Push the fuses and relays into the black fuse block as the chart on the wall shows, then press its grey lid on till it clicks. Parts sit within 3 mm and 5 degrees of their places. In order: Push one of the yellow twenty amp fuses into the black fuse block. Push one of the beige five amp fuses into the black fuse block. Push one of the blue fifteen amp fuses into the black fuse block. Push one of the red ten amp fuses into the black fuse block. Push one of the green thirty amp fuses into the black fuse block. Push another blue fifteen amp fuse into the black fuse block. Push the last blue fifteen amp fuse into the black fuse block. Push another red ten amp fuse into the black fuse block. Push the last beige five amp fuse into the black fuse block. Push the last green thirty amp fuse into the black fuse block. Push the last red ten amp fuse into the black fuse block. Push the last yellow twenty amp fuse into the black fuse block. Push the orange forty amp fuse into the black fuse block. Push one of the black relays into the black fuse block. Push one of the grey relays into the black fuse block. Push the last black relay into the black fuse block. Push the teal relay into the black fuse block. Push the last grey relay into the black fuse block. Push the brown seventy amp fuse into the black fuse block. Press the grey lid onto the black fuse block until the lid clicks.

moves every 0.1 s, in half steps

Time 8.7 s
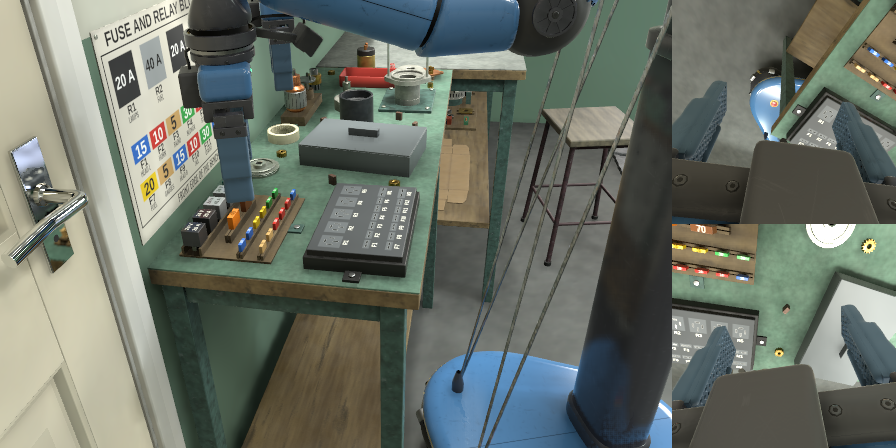C530 R472570491500600500485500599094e547534508 L468570400500600500486500599094e546528404

hold
B500503499
B501511498
B502522496
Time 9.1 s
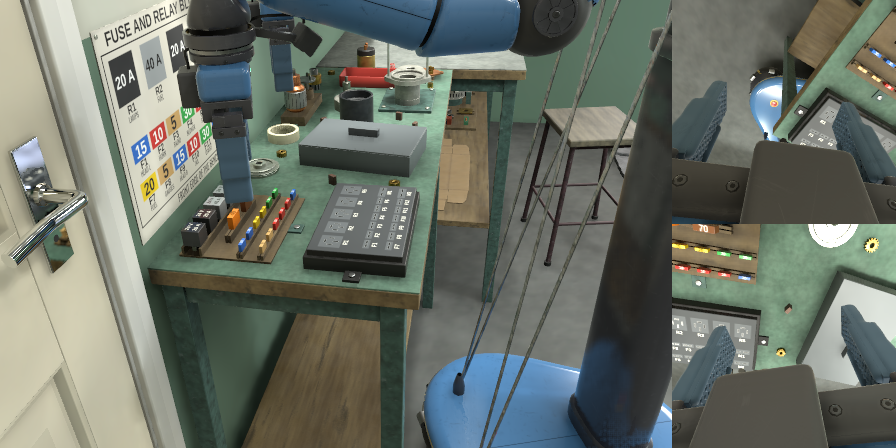C530 R472570490500600500486500599094e547534506 L468570399500600500486500599094e546528402

B504532494
B505541493
B505549492
B505555490
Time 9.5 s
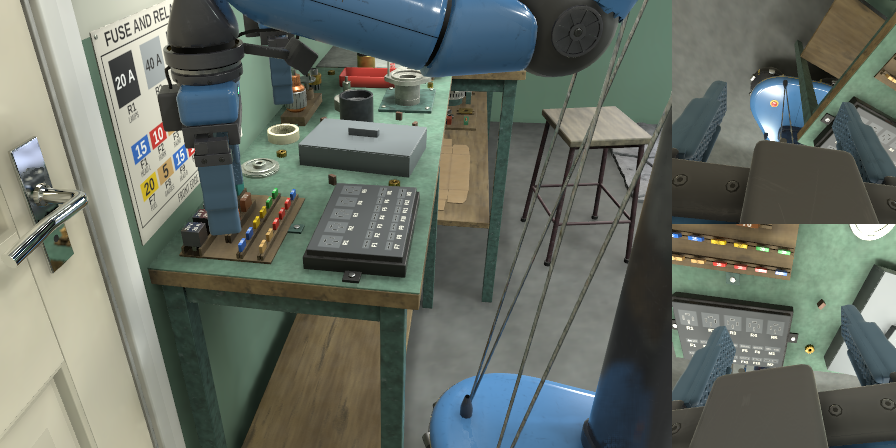C530 R474570472500600500488500599094e549534490 L467570381500600500488500599094e545528386

B506558489
B507559489
B507558490
B506556490
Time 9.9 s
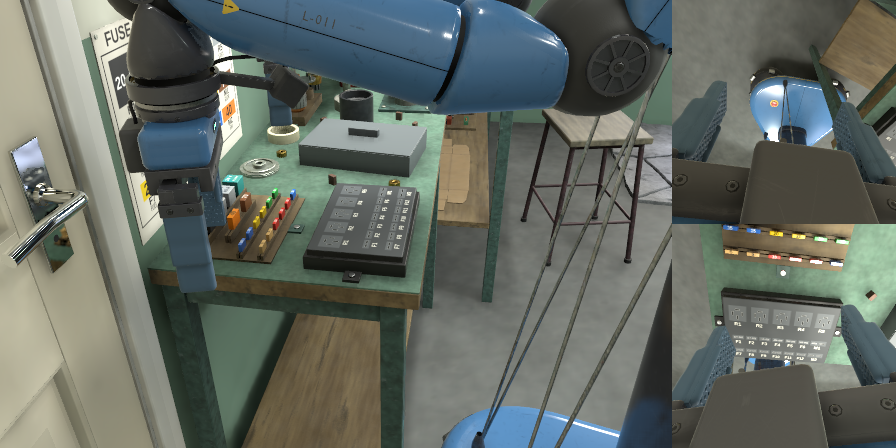C530 R475570450500600500491500600094e550534465 L465570359500600500492500600094e544528362

B505552490
B505546492
B504537494
B503528495
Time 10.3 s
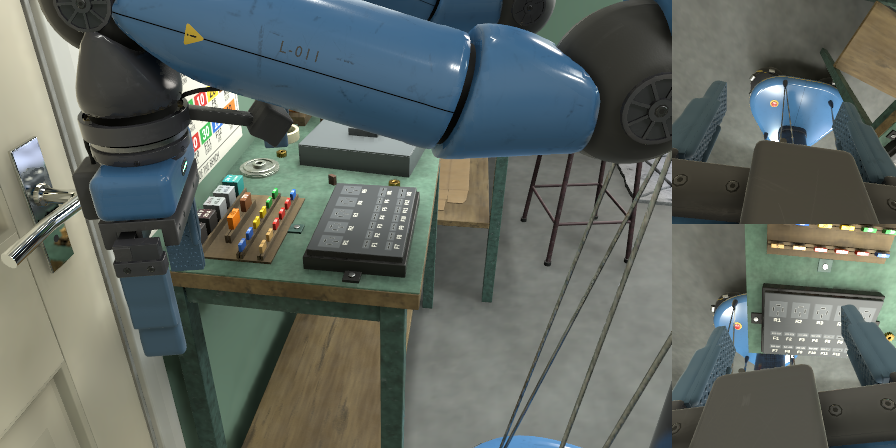C530 R475570433500600500494500600094e551534446 L464570343500600501494499600094e542528343

B502517496
B501507498
L500498508
hold
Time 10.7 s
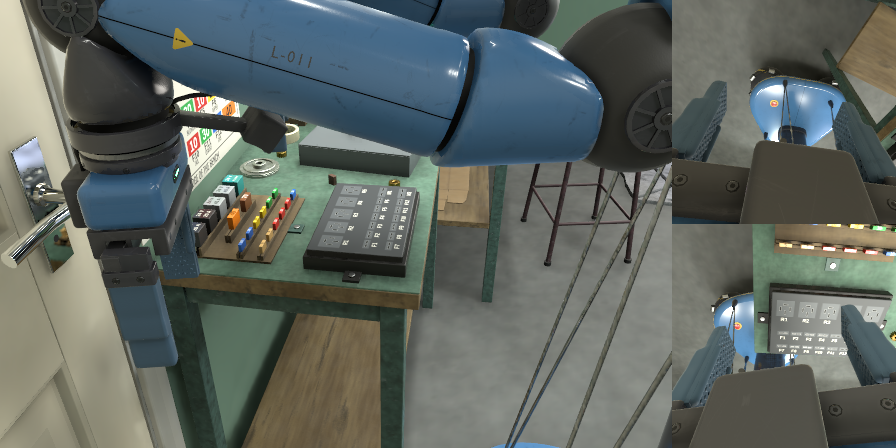C530 R475570432500600500494500600094e551534442 L463570342500600500494500600094e541528339

hold
hold
hold
hold
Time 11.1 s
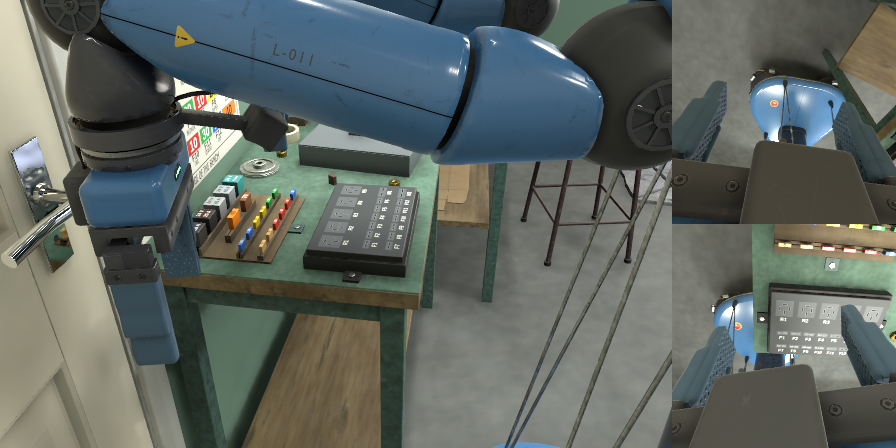C530 R475570432500600500494500600094e551534442 L463570341500600500494500600094e541528339

hold
hold
hold
R500504502 L500504502
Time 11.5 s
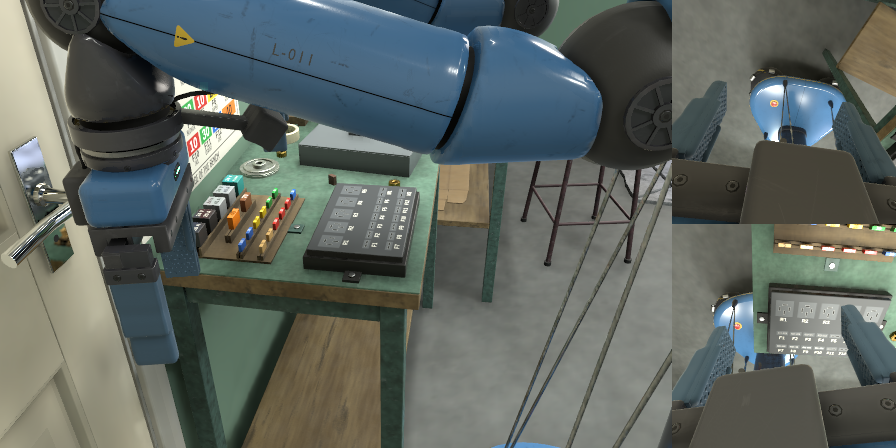C530 R475570432500600500494500600094e551534442 L463570342500600500494500600094e541528339

R500518500e500518500 L500518500e500518500
R501534498e500536500 L501534498e500536500
R501540498e500544500 L500542498e500544500
R500536500e498540500 L498536500e500540500
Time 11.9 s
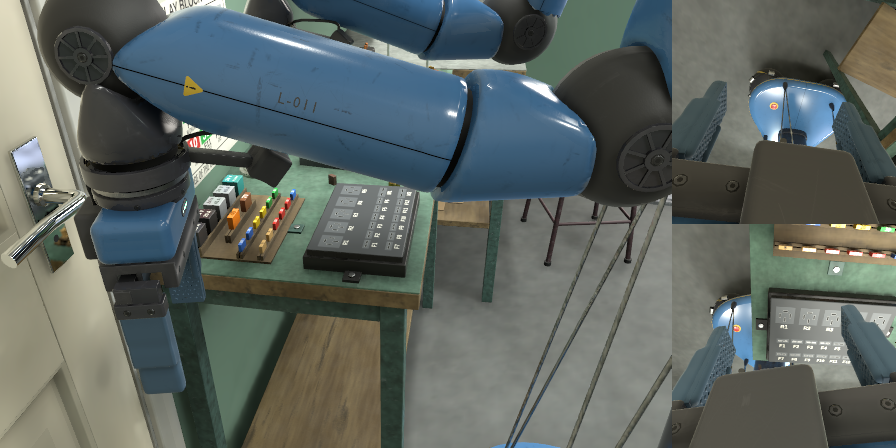C530 R475578432500600500494500600094e552541442 L463578341500600500494500600094e541534339

R498526500e498530500 L500524500e500530500
hold
R502500500
L502500500
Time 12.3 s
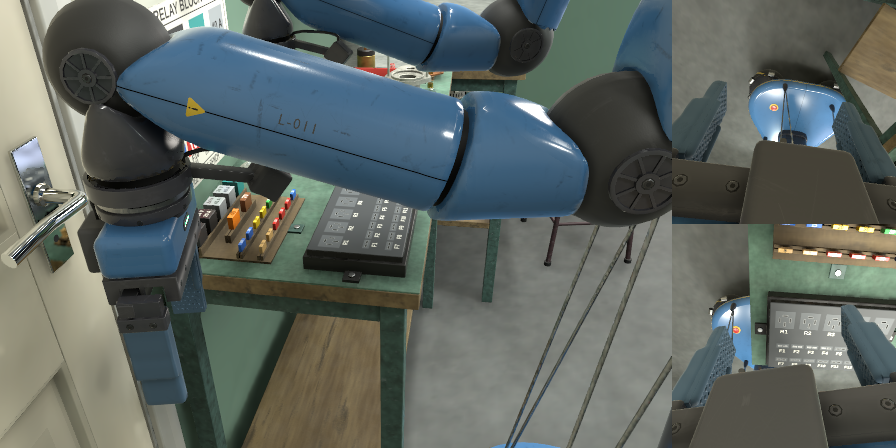C530 R475580432500600500494500600094e551544442 L463580342500600500494500600094e541538339

hold
hold
R498508517500482500460
R498514535500462500460
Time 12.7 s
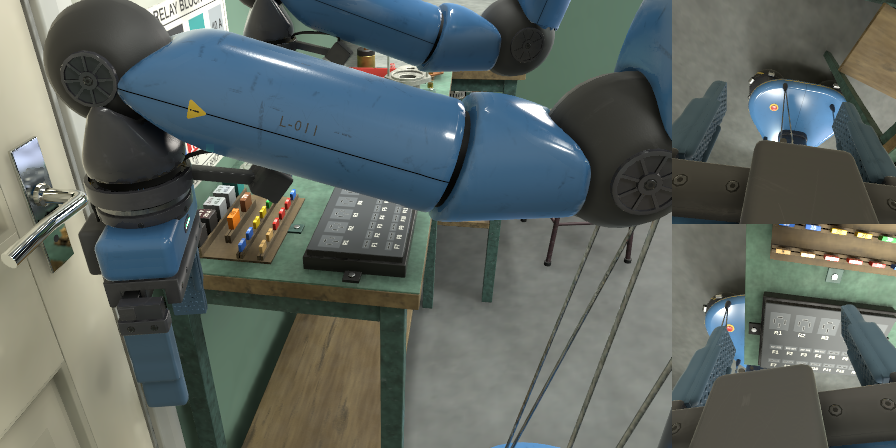C530 R475581433500600500489500599094e551544442 L463580341500600500494500600094e541538339

R499520549500448500460
R499522556500438500500
R499524560500434500460
R499524560500434502460
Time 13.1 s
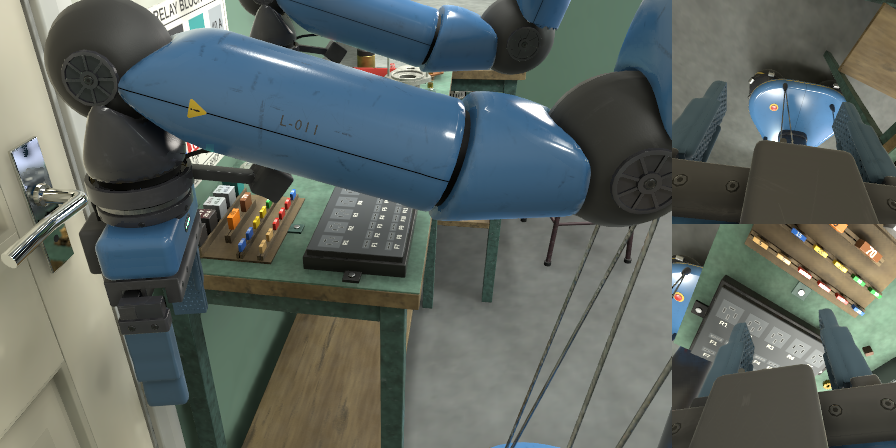C530 R475586447500600499441501581054e553545445 L463580342500600500494500600094e541538339

R497524558502434501460 L500500500
R497522558502432500462
R499522560500432500500
R499522558500436502500
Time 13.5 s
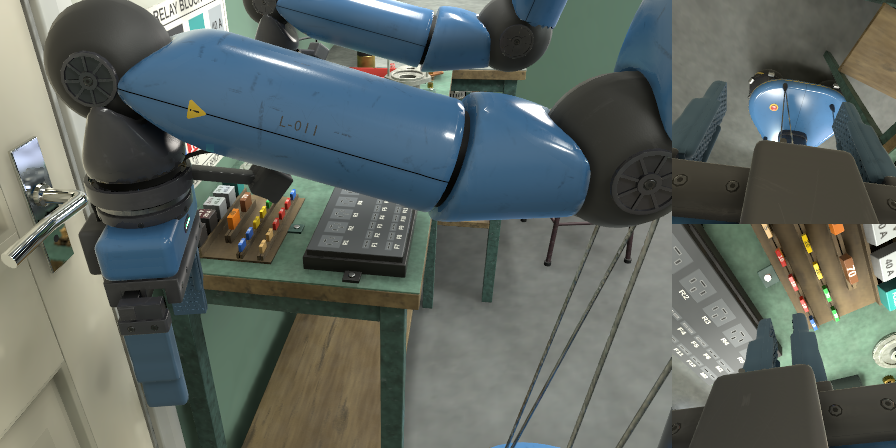C530 R474592460500600499409500542016e553545448 L463580341500600500494500600094e541538339

R498518546502450501500
R499512531502466500500
R499506515500482500500
R501500504500494500500
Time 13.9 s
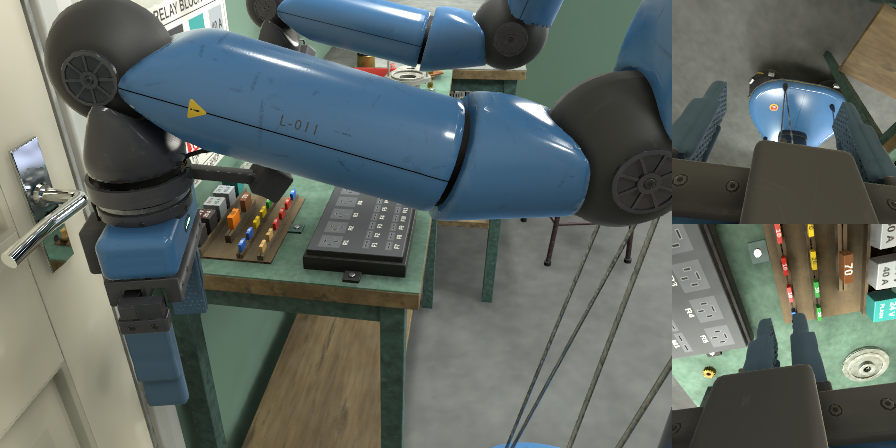C530 R474594465500600499402500521016e552544450 L463580342500600500494500600094e541538339

hold
hold
hold
R500500500
R494496493
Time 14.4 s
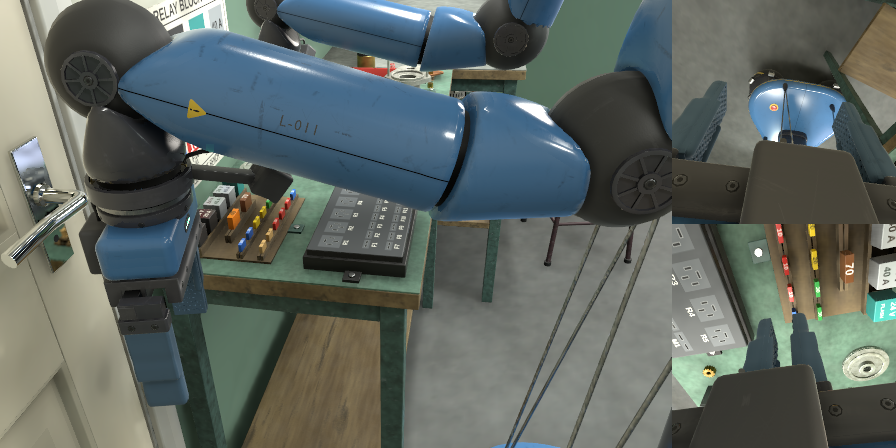C530 R474594465500600500402500521016e552545450 L463580342500600500494500600094e541538339

R486488485
R470490468
R451504448
R446530443
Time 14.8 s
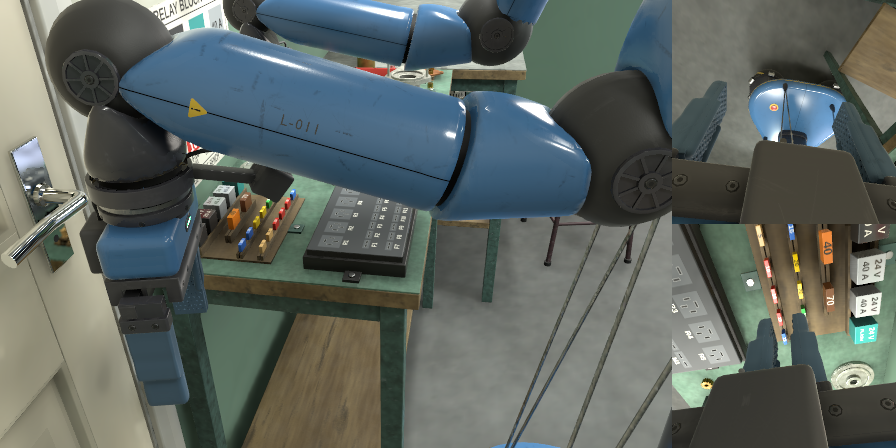C530 R466594457500600500402500521016e546543449 L463580342500600500494500600094e541538339

R457562457
R476578475500500502500
R491578488
R497564497
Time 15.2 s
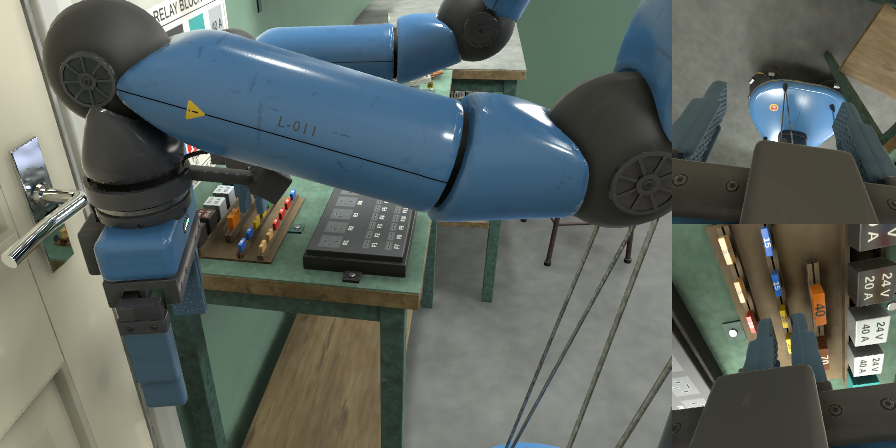C530 R461610451500600500402500521016e540540447 L463580341500600500494500600094e541538339

R500546500
R500528502
R500512500
R500502500
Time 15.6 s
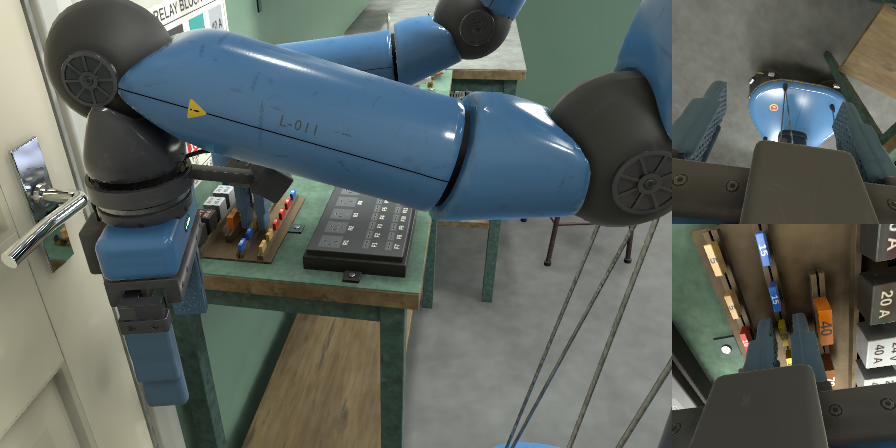C530 R461616451500600500402500521016e539540447 L463580342500600500494500600094e541538339

hold
hold
R502498500500498500484
hold
R500500500500500500500
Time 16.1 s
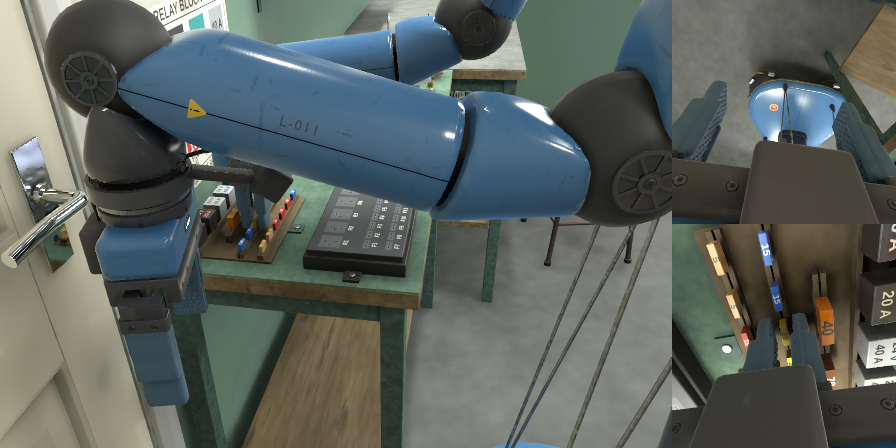C530 R461615451500600500402500520016e540540447 L463580342500600500494500600094e541538339

hold
hold
hold
hold
hold
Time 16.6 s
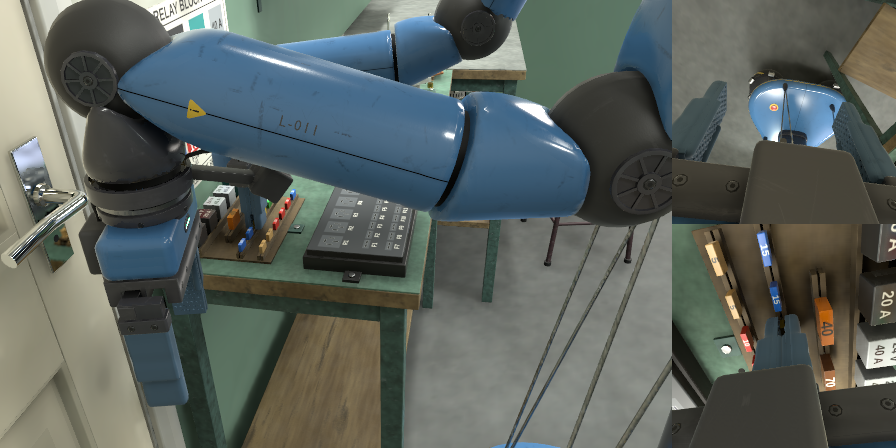C530 R461616452500600500402500520004e539540447 L463580342500600500494500600094e541538339

R502488500
R504466499
R524456488
R557462472
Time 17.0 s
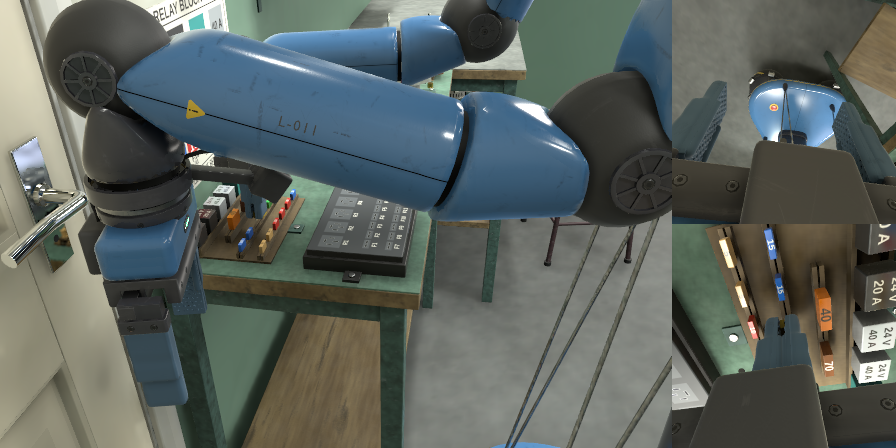C530 R463610451500600500402499520004e543542447 L463580342500600500494500600094e541538339

R581476459
R590488455
R594496454
R594500454
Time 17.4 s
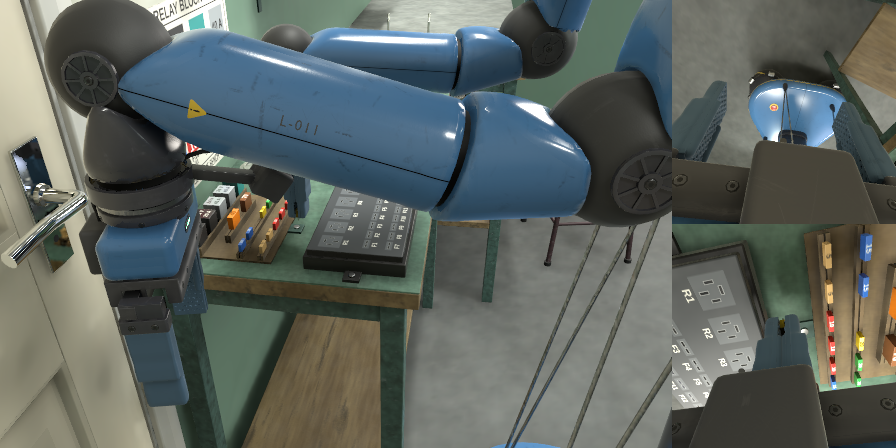C530 R482606441499600501402499520004e562547444 L463580341500600500494500600094e541538339

R592502454
R592502454
R587502457
R577504462
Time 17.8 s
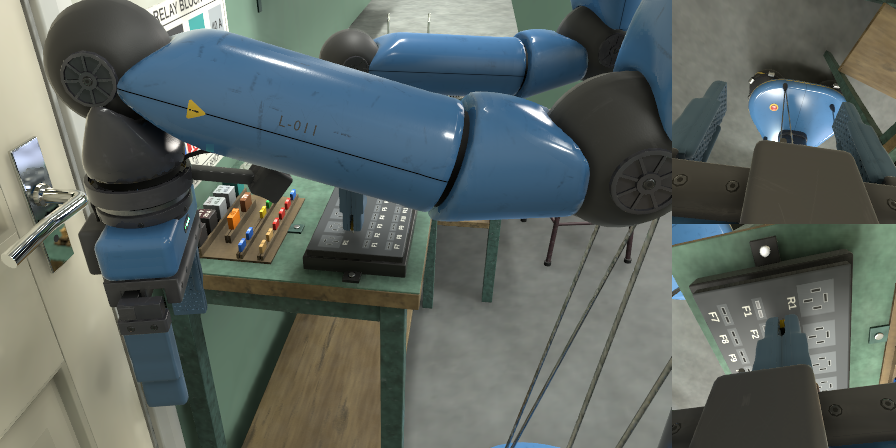C530 R499606432499600501402499520004e581548446 L463580342500600500494500600094e541538339

R561508470
R541510480
R522510489
hold
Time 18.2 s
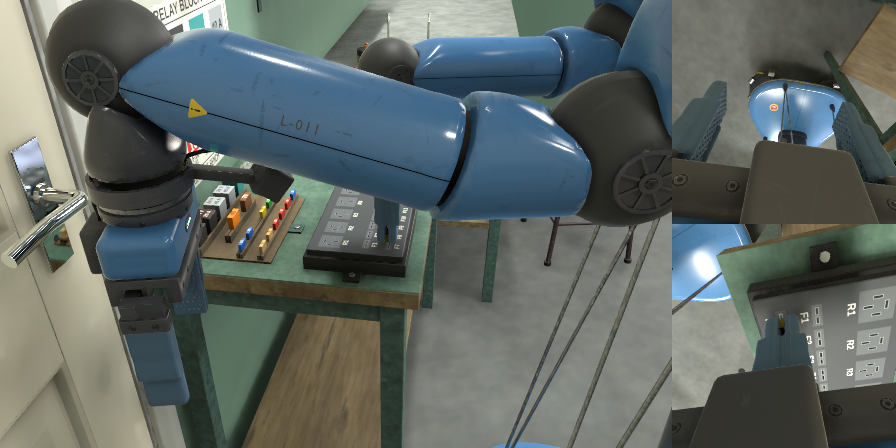C530 R511608426500600500402500520004e588547448 L463580342500600500494500600094e541538339

hold
hold
hold
R500506500
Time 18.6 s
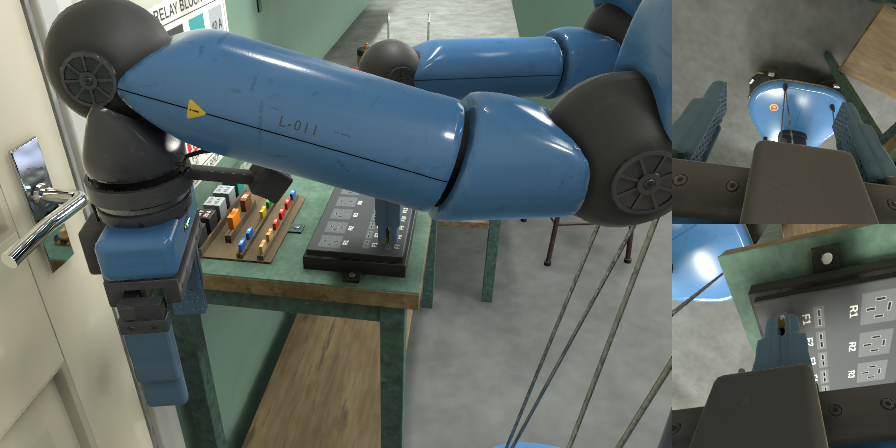C530 R511608426500600500402500520004e588547448 L463580342500600500494500600094e541538339

R500512500
R500518500
R500522500
R500514500
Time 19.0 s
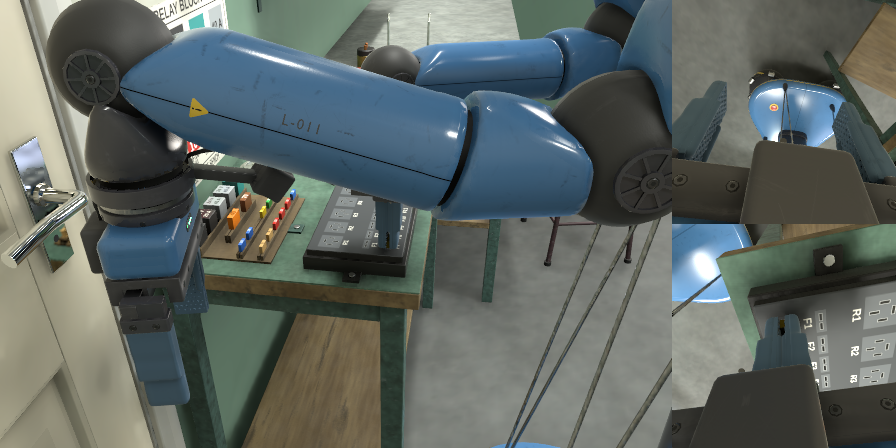C530 R511611426500600500402499520004e588547448 L463580341500600500494500600094e541538339

R500500500
R500498500
hold
hold
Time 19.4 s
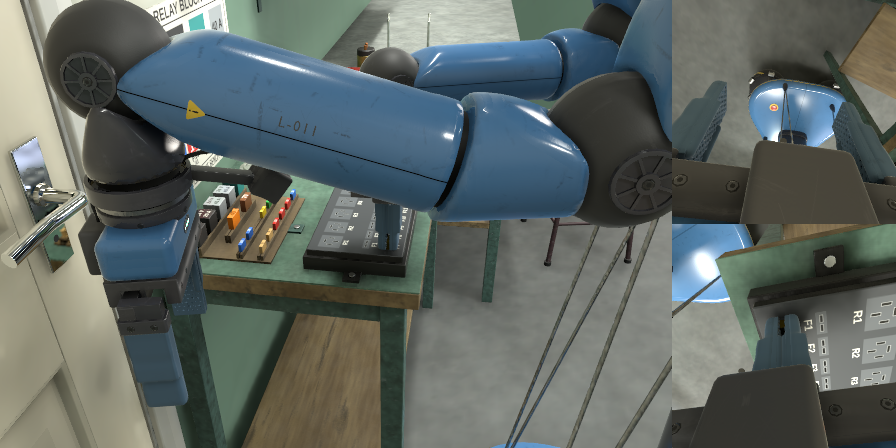C530 R511611426500600500402500520004e588547448 L463580342500600500494500600094e541538339

hold
hold
R500498500500500500512
hold
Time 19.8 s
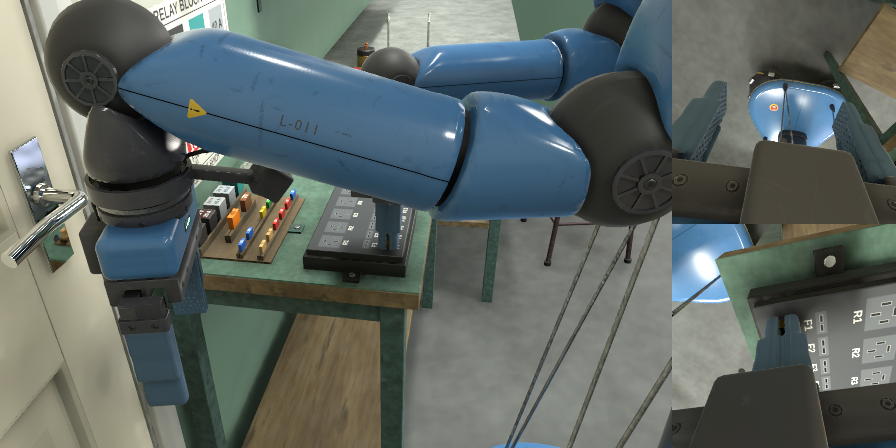C530 R511611426500600500402500520004e588547448 L463580342500600500494500600094e541538339

hold
hold
hold
hold
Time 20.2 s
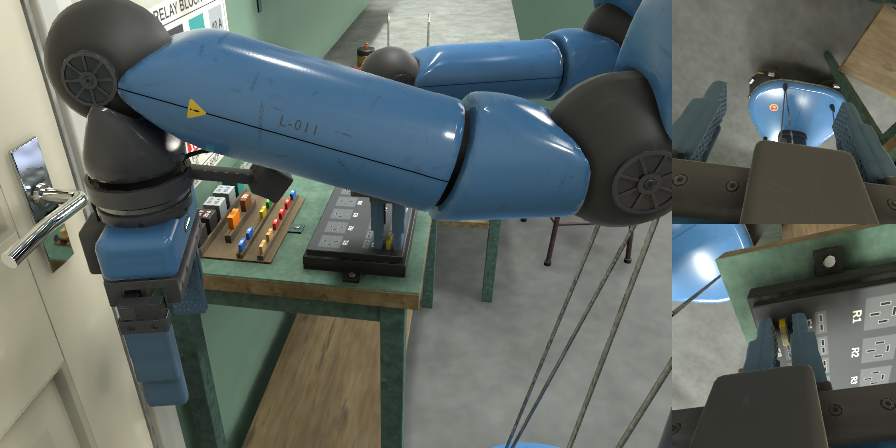C530 R511610426500600500402500520016e588547448 L463580341500600500494500600094e541538339

R500496500
R500478500
R492464502
R461468507
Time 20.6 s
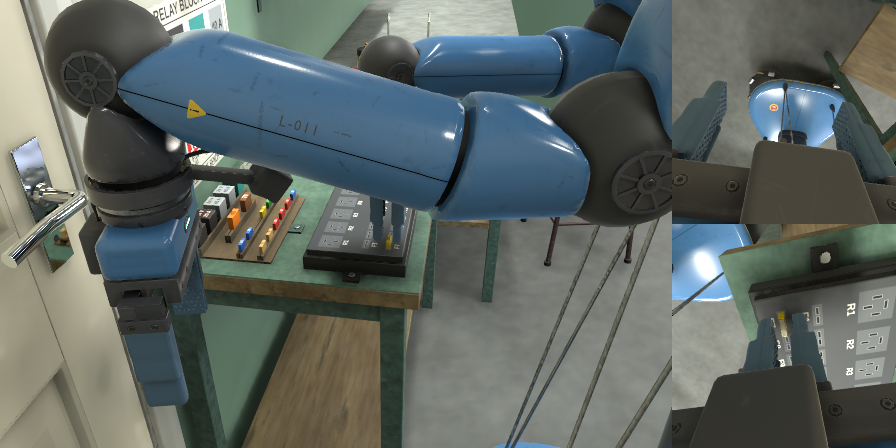C530 R511606426500600500402500520016e588547448 L463580342500600500494500600094e541538339

R427480513
R409490515
R403498516
R403500516
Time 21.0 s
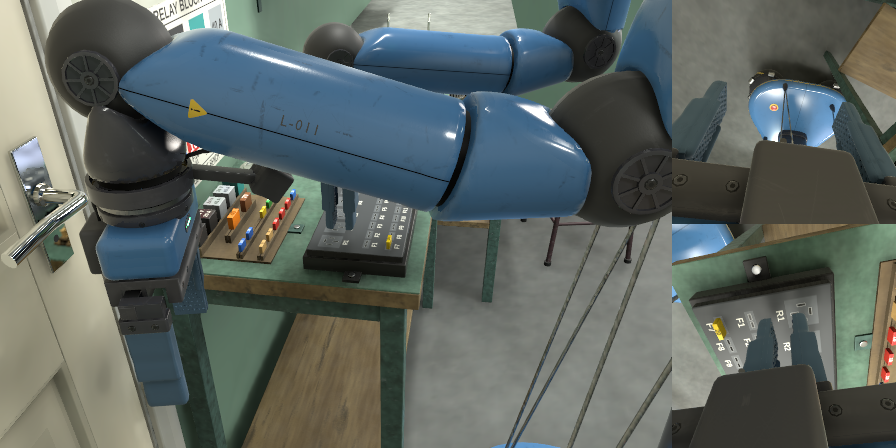C530 R492604429500600500402500520016e571548444 L463580341500600500494500600094e541538339

R405500516
R409506515
R413516514
R433534511
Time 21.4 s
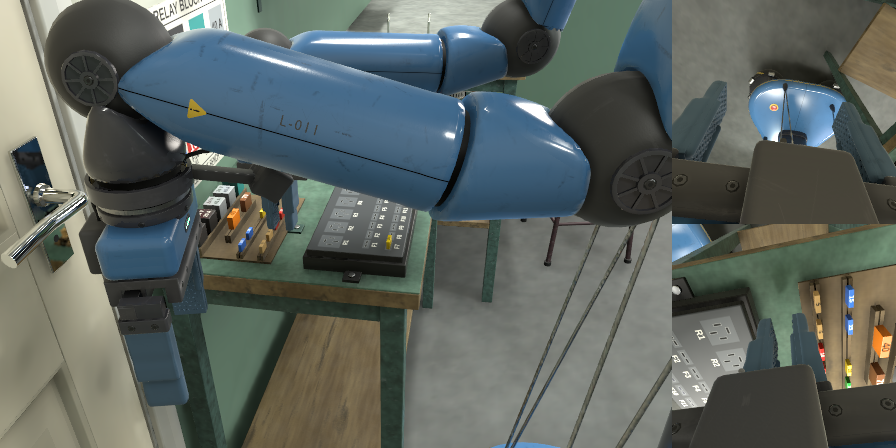C530 R472606433500600500402500520016e551544442 L463580342500600500494500600094e541538339

R456548506
R480544503
R494532501
R500516500
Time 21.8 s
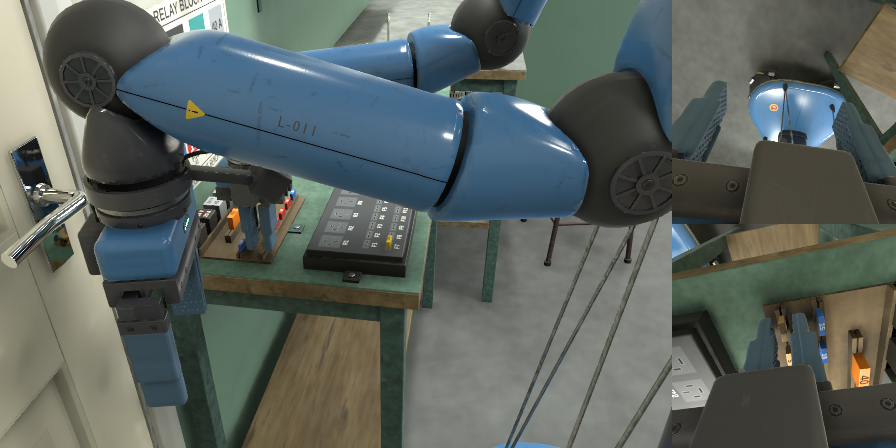C530 R465615434500600500402500520016e544542442 L463580342500600500494500600094e541538339

R502504500
hold
hold
R500500500500500500484
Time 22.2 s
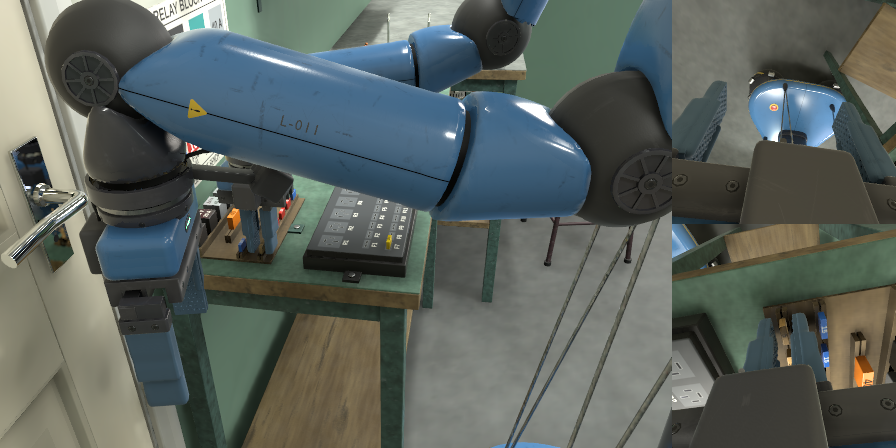C530 R466615434500600500402500520016e544542442 L463580341500600500494500600094e541538339

hold
hold
hold
hold
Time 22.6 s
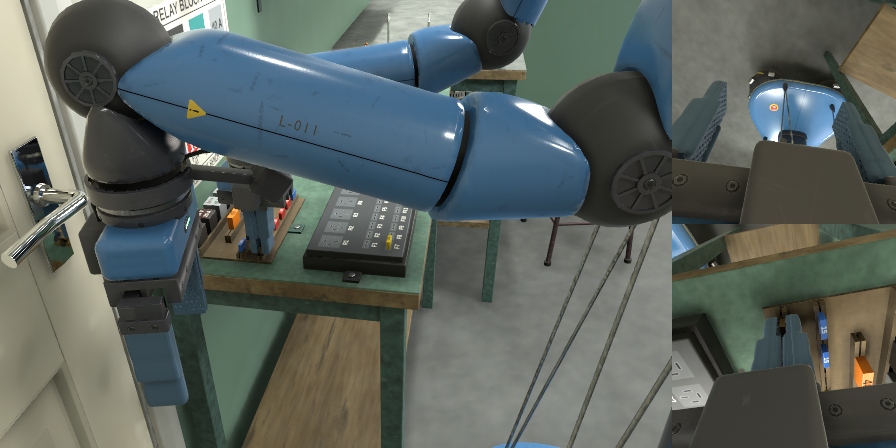C530 R466615434500600500402500520005e544542442 L463580342500600500494500600094e541538339

hold
R500496500
R502474500
R512454499
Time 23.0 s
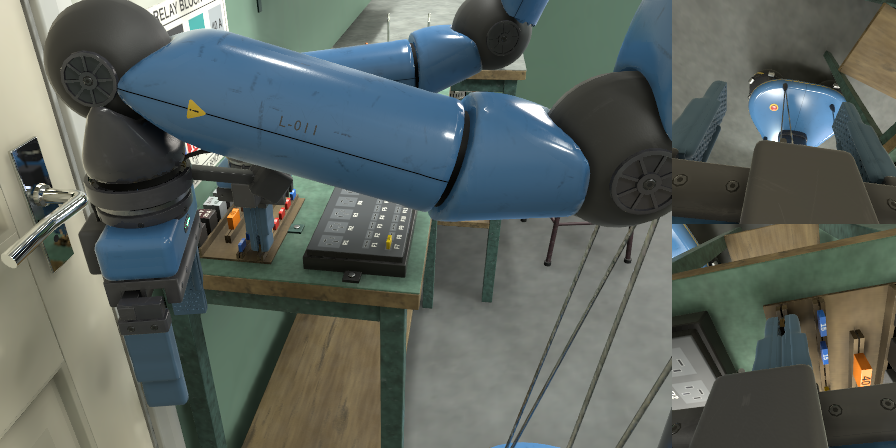C530 R466613434500600500402500520004e545542442 L463580342500600500494500600094e541538339

R547452499
R586462499
R604478498
R610492497
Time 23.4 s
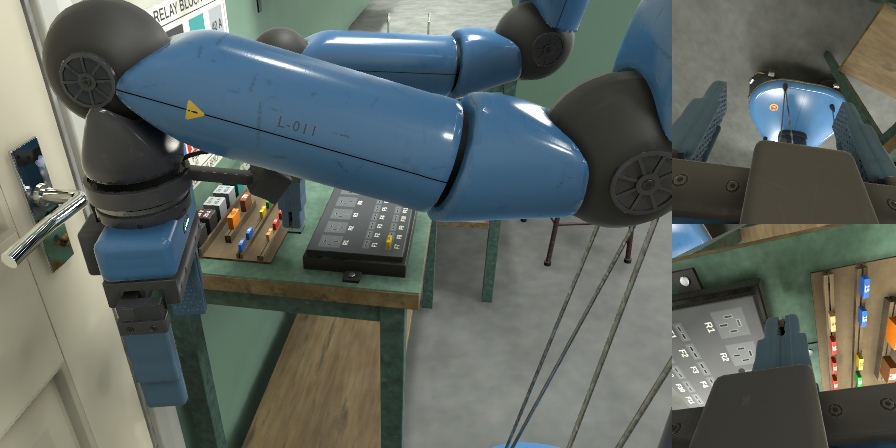C530 R481605433499600500402499520004e561547443 L463580341500600500494500600094e541538339

R612500497
R610504497
R600504499
R586506499
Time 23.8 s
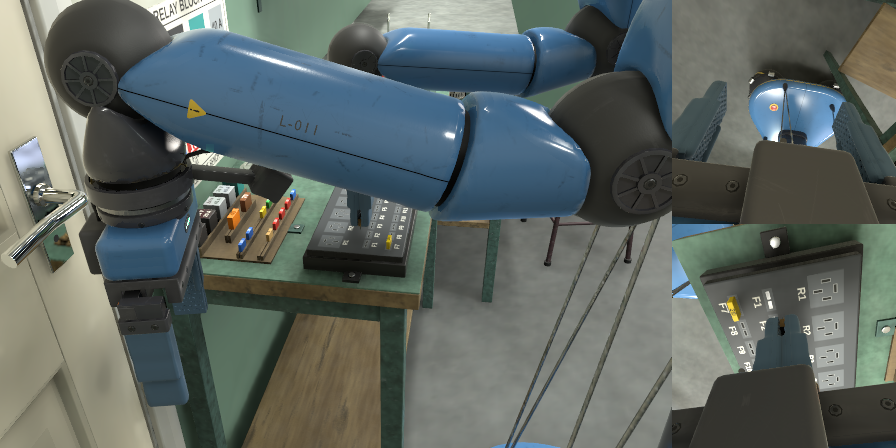C530 R504605433499600500402499520004e584548446 L463580341500600500494500600094e541538339

R557514499
R529520500
R510514500
hold
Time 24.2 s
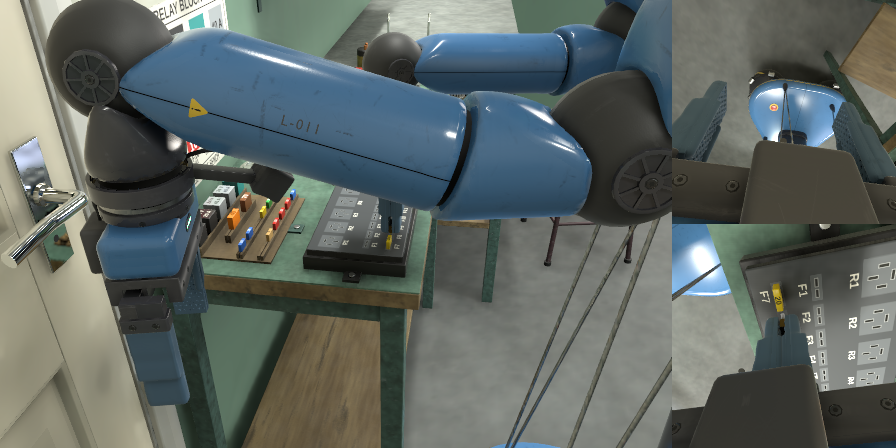C530 R513608433500600500402500520004e591547448 L463580342500600500494500600094e541538339

R500500500
hold
R502500500
R502506500
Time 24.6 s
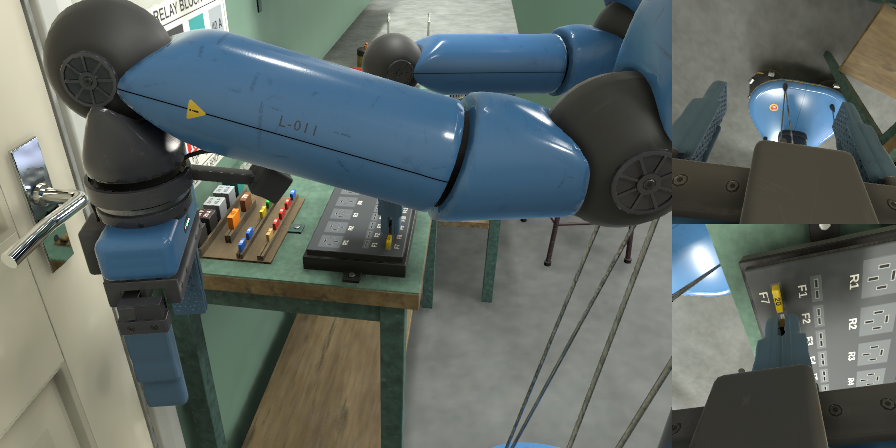C530 R513608433500600500402500520004e591547448 L463580341500600500494500600094e541538339

R500512500
R500518500
R500522500
R500512502
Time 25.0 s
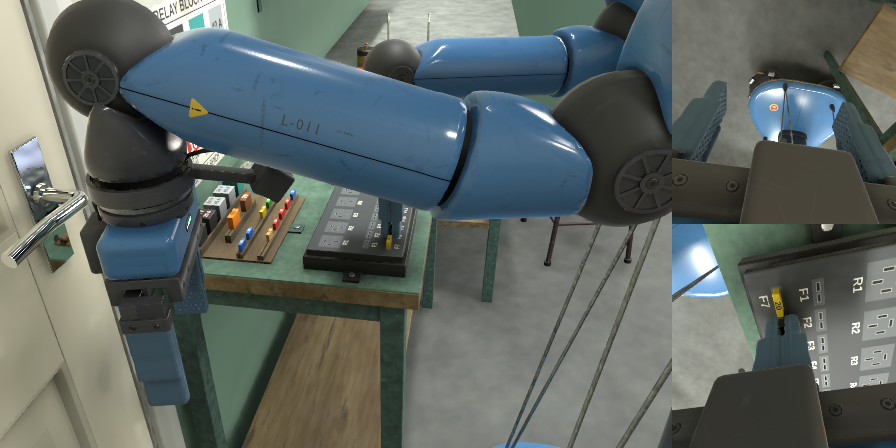C530 R513611433500600500402500520004e591547448 L463580341500600500494500600094e541538339

R500498502
hold
hold
R500496500
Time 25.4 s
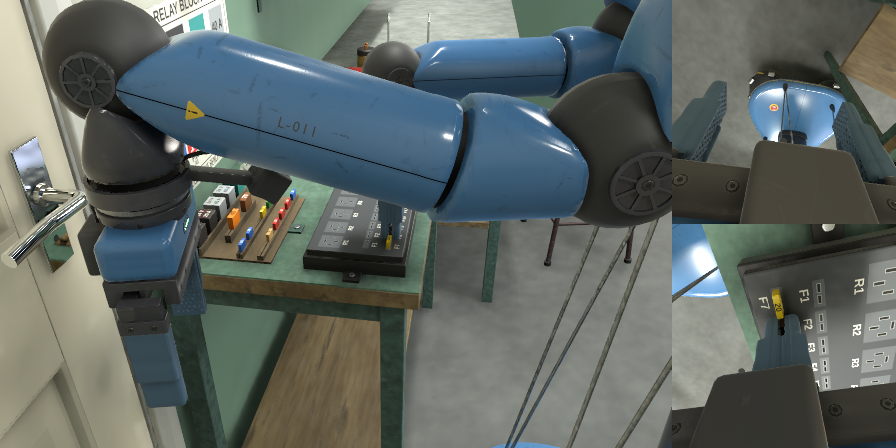C530 R513611433500600500402500520004e591547448 L463580341500600500494500600094e541538339

hold
R500500500
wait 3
R502500501500500500512
hold
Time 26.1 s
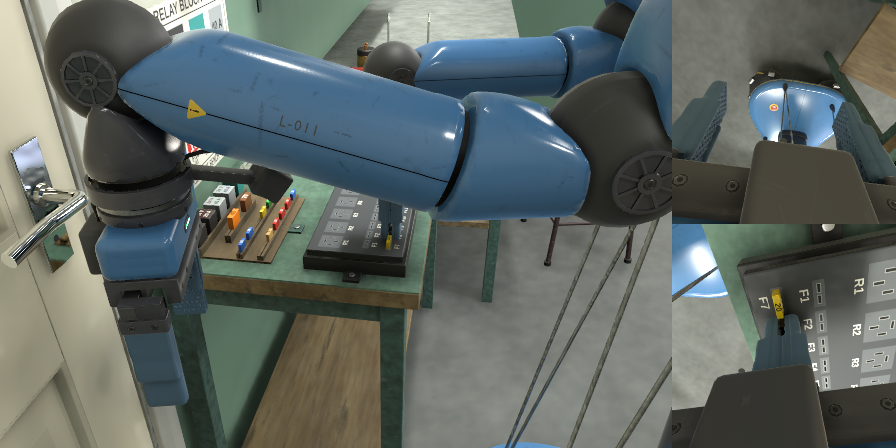C530 R513611433500600500402500520004e591547448 L463580341500600500494500600094e541538339

hold
hold
R500498500
R496480499
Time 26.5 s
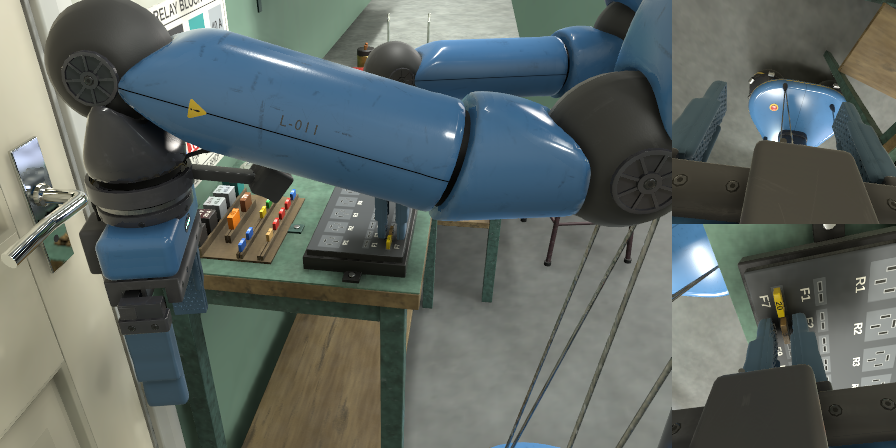C530 R513610433500600500402500520016e591547448 L463580342500600500494500600094e541538339

R489458498
R455460502
R417478505
R394492504
